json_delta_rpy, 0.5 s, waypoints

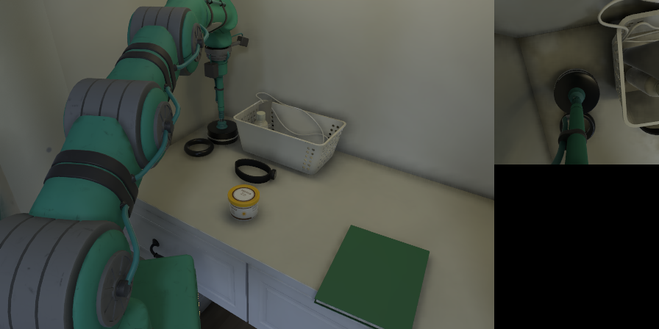R 295 727 39, 0 0 -100, 71 -71 0, 40. Camera 199 -274 565, 14 82 -55, 99 -17 -1

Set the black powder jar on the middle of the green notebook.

{"arm": {"position": {"x": -0.1, "y": 0.0, "z": -7.4}, "rotation": {"roll": 0.1, "pitch": 0.0, "yaw": 0.0}}}
